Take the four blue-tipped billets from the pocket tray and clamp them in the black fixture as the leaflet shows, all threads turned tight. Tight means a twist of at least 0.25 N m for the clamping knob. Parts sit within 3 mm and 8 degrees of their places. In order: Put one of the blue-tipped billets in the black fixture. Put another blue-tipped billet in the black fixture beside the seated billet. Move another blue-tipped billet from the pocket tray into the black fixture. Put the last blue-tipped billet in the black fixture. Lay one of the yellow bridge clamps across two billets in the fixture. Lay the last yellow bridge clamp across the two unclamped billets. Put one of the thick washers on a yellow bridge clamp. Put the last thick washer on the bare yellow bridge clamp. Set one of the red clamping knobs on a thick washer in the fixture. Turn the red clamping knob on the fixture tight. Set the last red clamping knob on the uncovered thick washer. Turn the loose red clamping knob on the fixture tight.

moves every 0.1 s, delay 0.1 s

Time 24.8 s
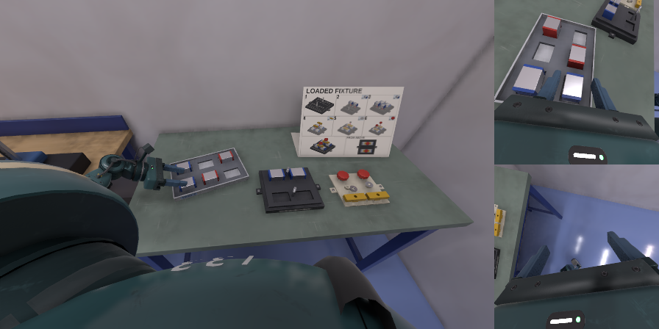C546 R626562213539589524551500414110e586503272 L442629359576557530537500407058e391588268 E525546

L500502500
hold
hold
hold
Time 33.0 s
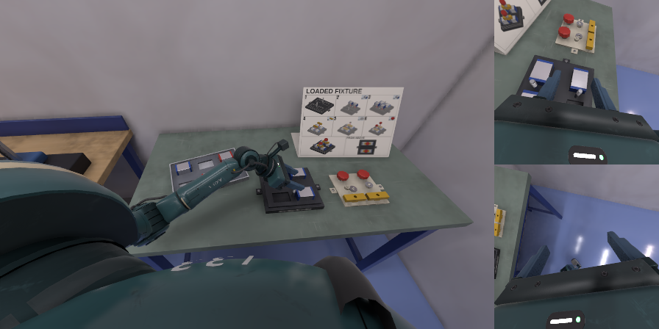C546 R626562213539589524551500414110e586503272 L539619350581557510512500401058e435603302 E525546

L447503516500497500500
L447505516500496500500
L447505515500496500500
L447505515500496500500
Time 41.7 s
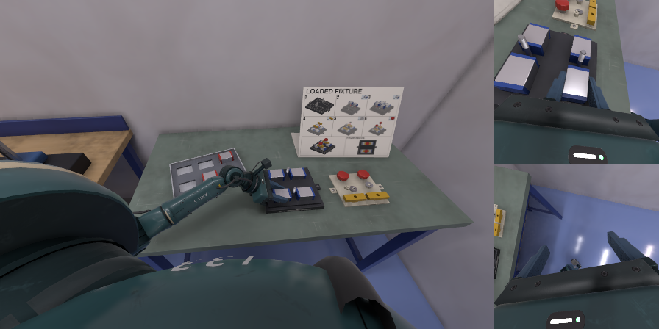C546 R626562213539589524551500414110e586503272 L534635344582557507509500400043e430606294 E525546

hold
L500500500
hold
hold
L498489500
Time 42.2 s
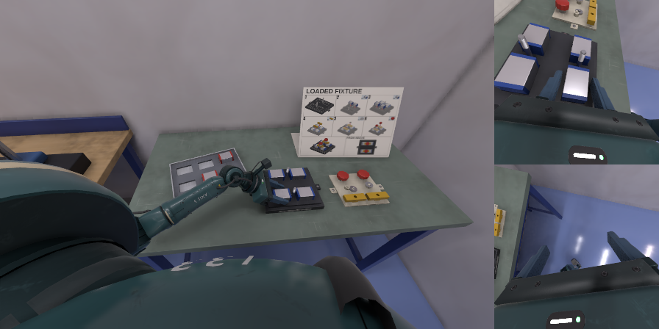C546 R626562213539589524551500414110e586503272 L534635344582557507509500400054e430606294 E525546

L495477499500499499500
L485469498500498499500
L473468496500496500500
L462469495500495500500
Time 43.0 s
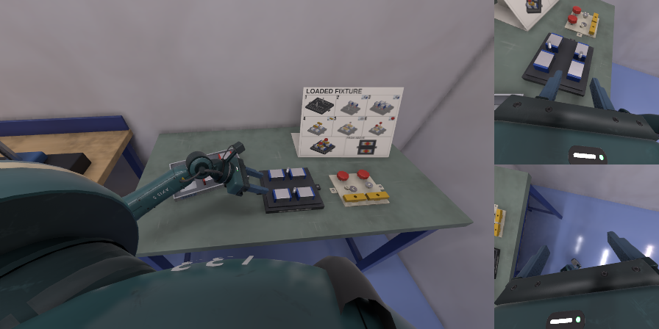C546 R626562213539589524551500414110e586503272 L509613341581557518522500402054e405596287 E525546

L452478494500493500500e460472476
L453477494500493500500e462470474
L454478494500494500500e468471470
L456479495500494500500e476478467
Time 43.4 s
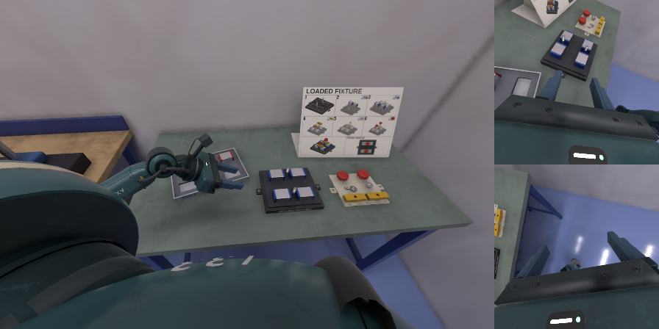C546 R626562213539589524551500414110e586503272 L489604339578557526531500405054e390585276 E525546

L459481496500494500500
L467485497500495500500
L476489498500496500500
L487495499
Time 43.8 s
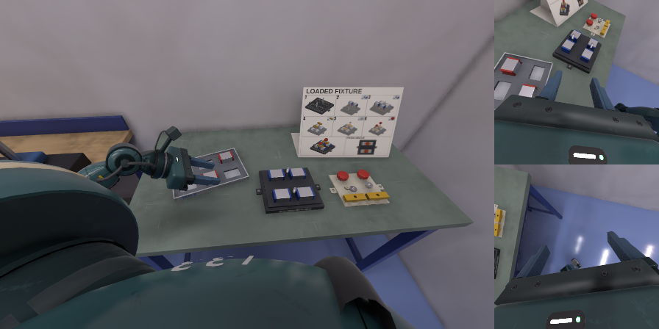C546 R626562213539589524551500414110e586503272 L476597337576556531538500407054e385581264 E525546

L495499500
hold
hold
hold
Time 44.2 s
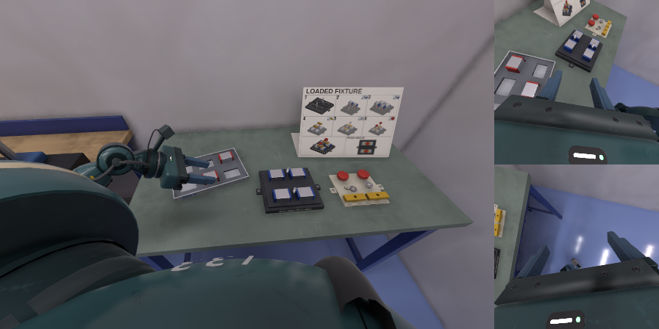C546 R626562213539589524551500414110e586503272 L474596337576556532538500408054e385581263 E525546

B500498502
B500495507
B500492512
B500489517
B500485522
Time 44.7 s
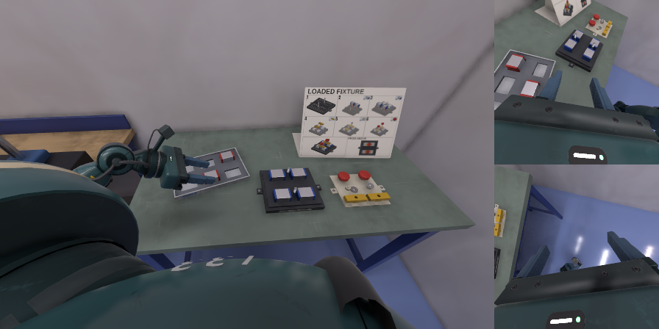C546 R626562213539589524551500414110e586503273 L474596337576556532538500408054e385581262 E525546

B500482527
B501479532
B501476536
B501473540
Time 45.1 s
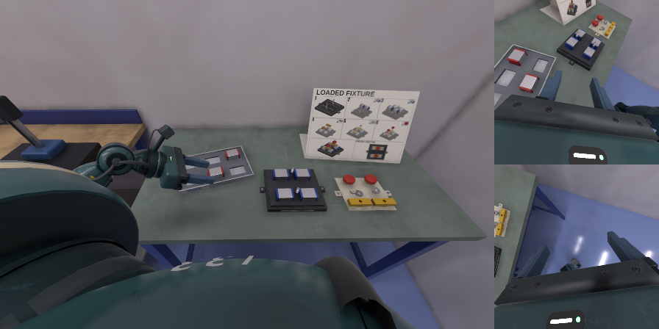C546 R626562213539589524551500414110e586503273 L474596337576556532538500408054e386581261 E525546

B500470543
B501468547
B501466550
B502465553
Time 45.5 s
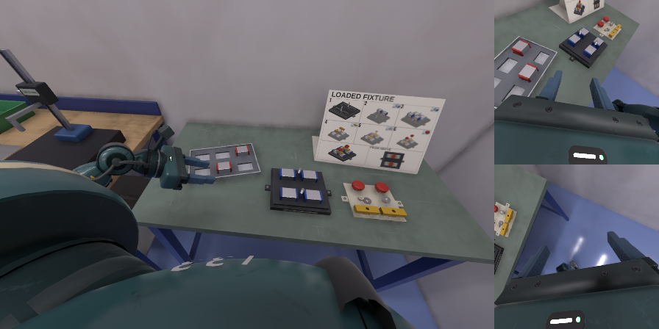C546 R626562213539589524551500414110e587503273 L474596337576556532538500408054e386581260 E525546

B502463556
B502461558
B501460559
B502460560
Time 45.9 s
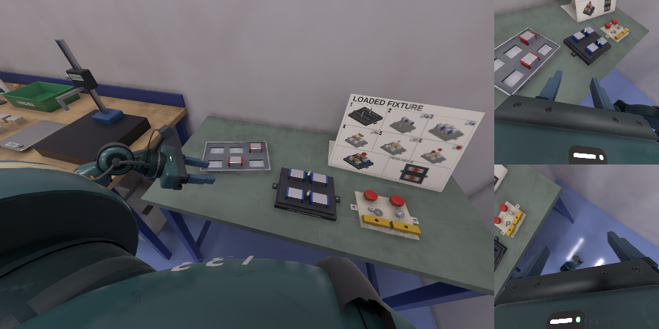C546 R626562213539589524551500414110e587503273 L474596337576556532538500408054e386581259 E525546

B502459561
B502459561
B502459561
B502460560
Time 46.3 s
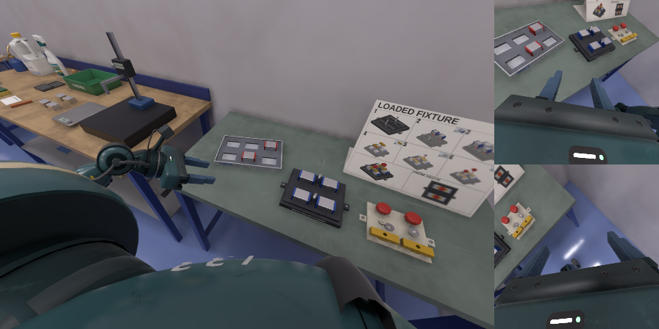C546 R626562213539589524551500414110e587503273 L474596337576556532538500408054e386581259 E525546

B502460560
B502461558
B501462556
B501464554
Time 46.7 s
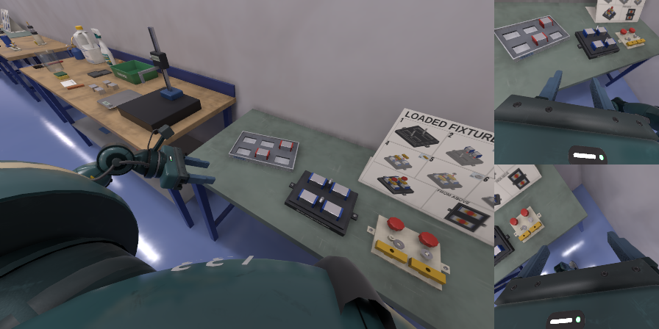C546 R626562213539589524551500414110e586503273 L474596337576556532538500408054e386581260 E525546

B501466551
B501468548
B501470545
B501472541
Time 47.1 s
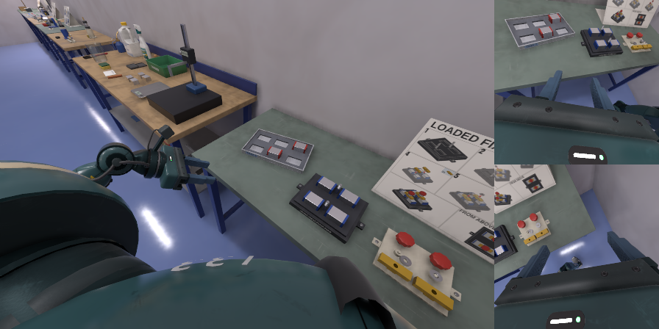C546 R626562213539589524551500414110e586503273 L474596337576556532539500408054e386581260 E525546

B501475537
B501478533
B500481529
B500484524
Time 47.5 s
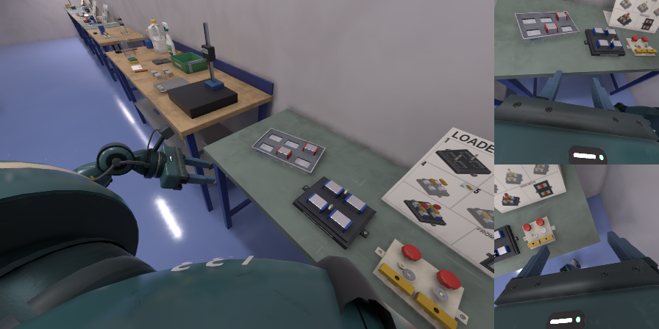C546 R626562213539589524551500414110e586503273 L474596337576556532539500408054e385581261 E525546

B500488518
B500491513
B500494508
hold
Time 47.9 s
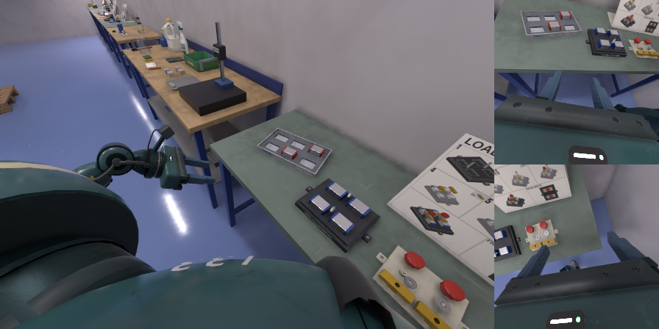C546 R626562213539589524551500414110e586503272 L474596337576556532539500408054e385581262 E525546

hold
hold
E499500
E483501
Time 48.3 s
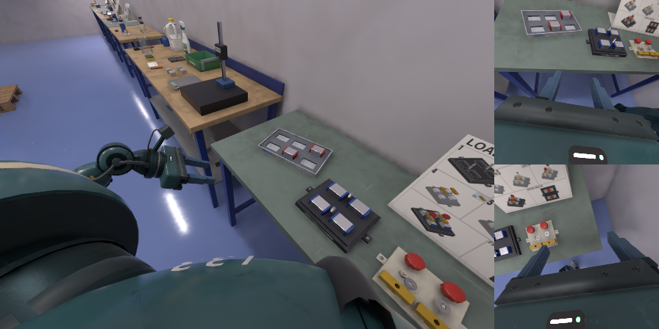C546 R626562213539589524551500414110e586503272 L474596337576556532538500408054e385581263 E525546

E455503
E419506
E389509
E369511
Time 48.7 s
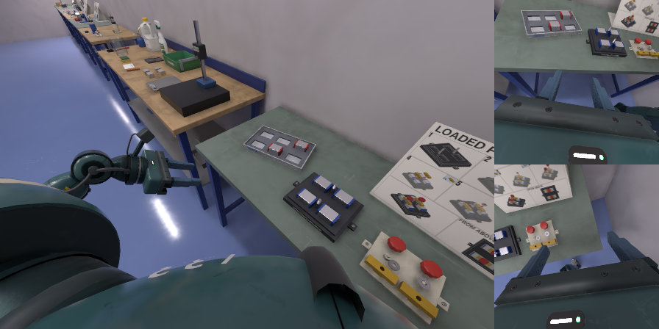C546 R628562238534589531567500426110e576502288 L454596330568556546556500417054e381581240 E514546

E365511
E377510
E404507
E440505
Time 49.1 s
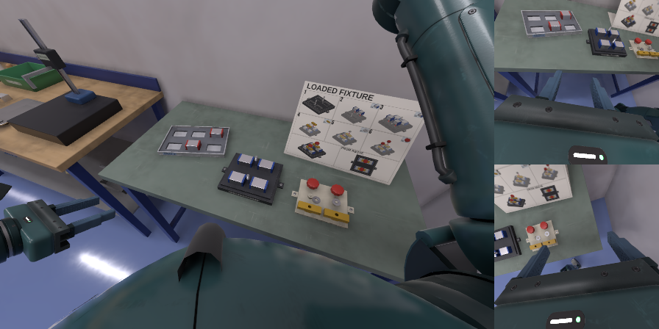C549 R606561304513589544596500472110e536502320 L410595292535556575591500458054e394580177 E483549

hold
hold
hold
hold
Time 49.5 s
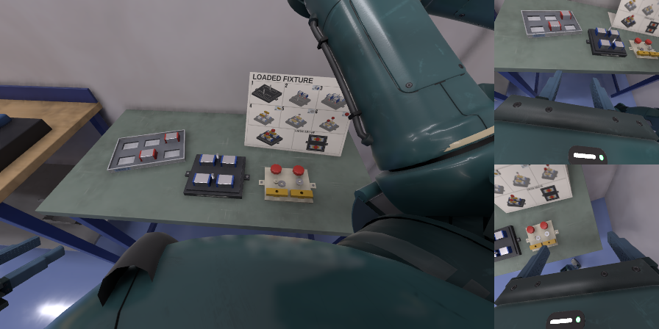C550 R594561319506589545599500486110e522501324 L401595278523556579596500472054e403580162 E474550

hold
hold
R502499499493500498460
R505498498486499495460
R506497498479498492460
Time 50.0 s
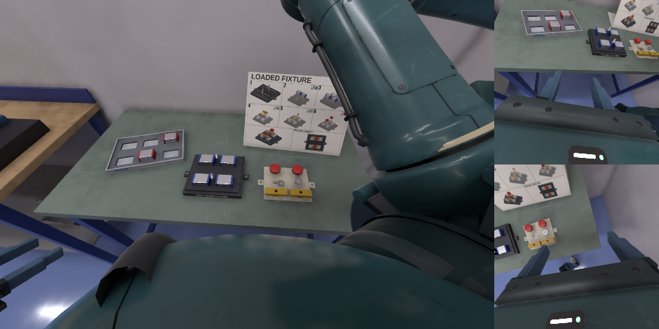C550 R594560319509593537599496487110e519505325 L401595278523556579596500472054e403580162 E474550

R507497497474499489500
R508497496471499488500
R508496495471500487460
R507496495471501487460
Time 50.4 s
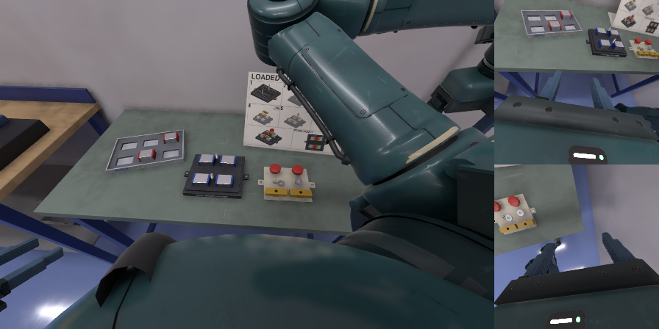C550 R597559317524597499597476494083e511520327 L401595278523556579596500472054e404580162 E474550

R506496495471501486460
R506495495470502486500
R506494496471502485500
R505494496472503485500
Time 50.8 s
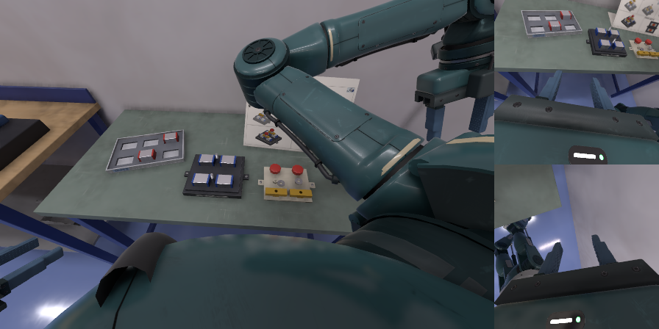C550 R600556315541581459590457506047e507538327 L401595278523556579596500472054e404580162 E474550

R504494496472503485500
R503494497472504484500
R503494498472504483500
R502493498473504483500
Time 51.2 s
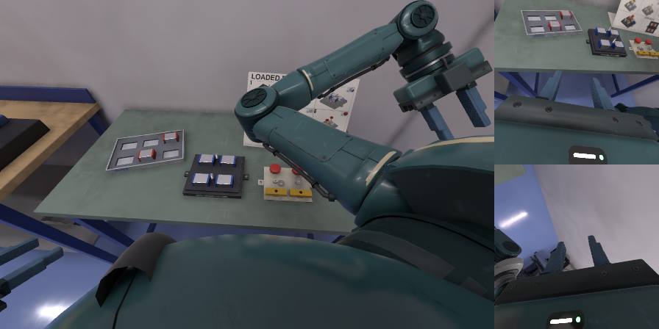C550 R601553314553547429579443522043e508557325 L401595278523556579596500472054e404580162 E474550

R501493498474505482500
R500492499474505481500
R500492500474505481500
R498493501475505481500
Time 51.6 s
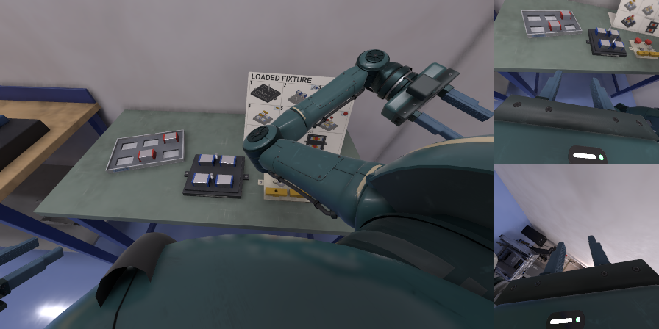C550 R601550314554502416565435540043e513575320 L401595278523556579596500472054e404580162 E474550

R497493501476505480500
R496493502476504479500
R495493503476504478500
R494494504477504477500
